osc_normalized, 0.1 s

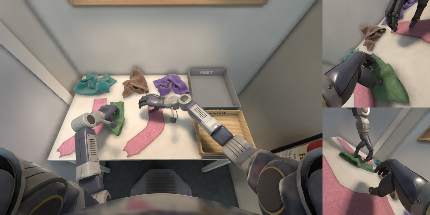R 494 89 865, 12 56 -82, 17 80 57, 50, tips 15 14 125, 21 79 126, 4 79 125, -13 80 122, -27 82 110. L 450 263 839, 9 -2 -100, -97 21 -9, 40, tips 15 -19 124, 21 -74 125, 4 -74 125, -13 -75 122, -28 -77 109. Base. Head 0 58. Camera 102 0 1509, 53 0 -85, 0 -100 0

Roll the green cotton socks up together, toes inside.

[0.000, 0.000, 0.000, 0.000, 0.000, 0.000, -0.04, 0.000, 0.000, 0.000, 0.000, 0.000, 0.000, 0.000, 0.000, 0.000, 0.000, 0.000, 0.000, 0.000, 0.000, 0.000, 0.001, 0.001, -0.004, 0.000, 0.000, 0.000, 0.17, 0.000, 0.000, 0.000, 0.000, 0.000, 0.000, 0.000, 0.000, 0.000, 0.000, 0.000, 0.000, 0.000, 0.000, 0.000, 0.000, 0.000, 0.000, 0.000, 0.000]
